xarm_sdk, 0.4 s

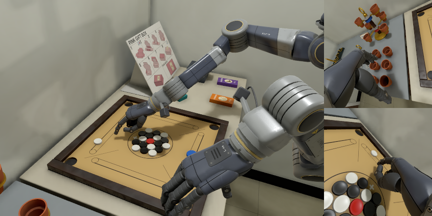R 644 -339 34, 15 -2 -99, 97 -17 15, 0, tips 33 78 95, 29 110 121, 5 41 64, -10 37 59, -22 37 54. L 541 100 227, 0 0 -100, -100 0 0, 96, tips 15 12 123, 21 -106 124, 4 -106 125, -13 -107 122, -28 -104 102. Base. Camera 670 379 614, -15 -83 -54, -99 15 5
right.set_servo_cartesian([643.5, -338.8, 34.2, 171.4, -0.3, 80.2])
right.set_gripper_position(0)
right.move_thumb(32.7, 78.1, 94.7)
right.move_index(29.0, 109.8, 121.2)
right.move_middle(5.4, 40.5, 64.1)
right.move_ring(-10.0, 37.5, 59.0)
right.move_little(-22.1, 37.3, 54.4)
left.set_servo_cartesian([541.1, 99.8, 227.1, 179.9, 0.2, -90.0])
left.set_gripper_position(850)
left.move_thumb(15.1, 12.0, 123.1)
left.move_index(21.1, -105.7, 124.2)
left.move_middle(4.0, -106.2, 125.3)
left.move_ring(-12.5, -106.9, 121.5)
left.move_little(-28.1, -104.4, 102.2)
base.move(0.0, 0.0, 0.0)

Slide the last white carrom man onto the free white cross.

right.set_servo_cartesian([712.1, -326.0, 34.1, 171.1, -0.2, 80.1])
right.move_thumb(32.7, 78.8, 94.3)
right.move_index(29.1, 109.9, 121.1)
right.move_middle(5.4, 40.1, 64.8)
right.move_ring(-10.2, 37.4, 58.7)
right.move_little(-21.6, 37.5, 54.8)
left.set_servo_cartesian([540.7, 99.8, 226.6, 179.9, 0.1, -90.0])
